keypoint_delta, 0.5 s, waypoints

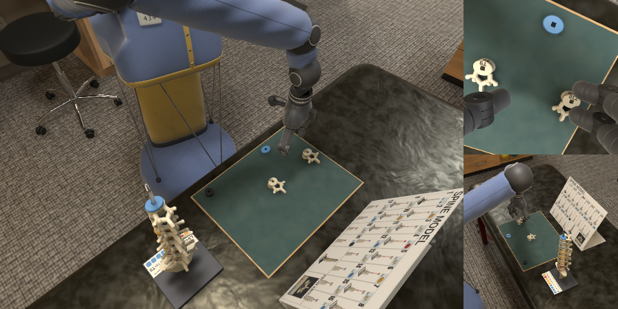R 164 752 625, 0 100 2, 48 -2 88, 64, tips 0 -44 171, 15 43 172, -15 42 172. Base. Camera 1551, -2 79 61, 100 3 0

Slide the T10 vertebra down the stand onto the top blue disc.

R551542536508501502499500497t500499500i500500500m500500500 B500500500
